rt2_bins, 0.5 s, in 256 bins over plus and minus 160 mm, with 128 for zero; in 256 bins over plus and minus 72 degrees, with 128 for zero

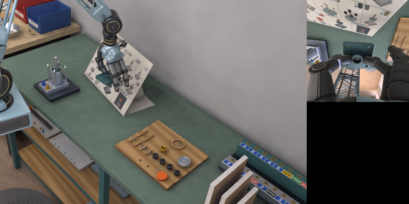R 575 35 217, 0 3 -100, 22 -98 -3, 25, tips 0 -27 157, 30 94 176, 0 22 160, -30 95 176. Camera -98 -1224 1187, 48 63 -61, 84 -54 10

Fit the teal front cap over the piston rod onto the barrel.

0 84 209 153 129 128 127 237 128 128 128 128 128 128 128 128 128 128 128 128
